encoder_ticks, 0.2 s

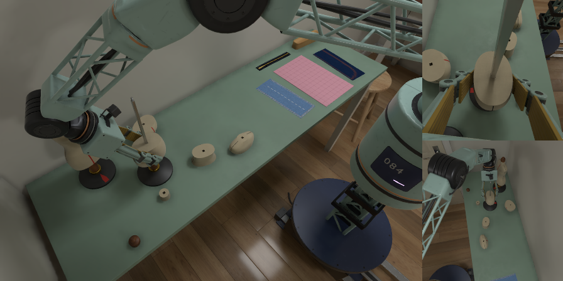R joints 35 70 60 -15 81 -21, 672 -563 139, -56 7 -83, 13 99 0, 80. Torso joints 221. Camera 838 -38 858, -39 -47 -80, -77 64 0
2449,2846,2727,1872,2972,1804,80,221

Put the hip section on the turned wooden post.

2450,2846,2730,1873,2968,1804,68,221
